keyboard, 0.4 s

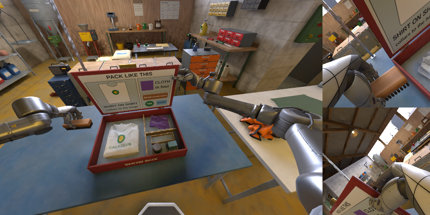R 73 284 581, -97 0 -22, -22 -19 96, 10, tips 17 38 134, 25 65 135, 7 64 135, -11 43 71. L -491 486 406, -1 100 -2, 9 -2 -100, 39, tips 14 -21 134, 25 -77 135, 7 -77 135, -11 -77 132. Base. Head 0 42. Camera 651, 0 67 74, 100 0 0

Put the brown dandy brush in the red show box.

R> a4 r4 w24 k5 e2 l1 x2 thumb -1 -1 1 L> d70 f5 w5 k2 e6 x15 ring 0 1 0
